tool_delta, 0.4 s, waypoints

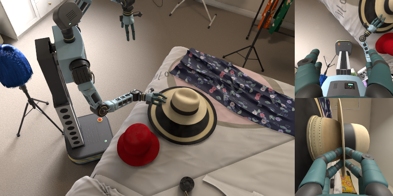R 177 1425 1047, 95 -13 -27, -12 -99 4, 0, tips 18 -6 131, 19 6 130, -19 6 130, -19 -6 130. L -81 1040 1295, 0 100 0, 32 0 -95, 112, tips 19 66 131, 19 -66 131, -19 -66 131, -19 66 131. Camera 2389, 3 80 60, 100 -4 0

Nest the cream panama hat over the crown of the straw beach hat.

R543495504506465496500t500525485i500462467m500463469r500537470 L500500501500500500500
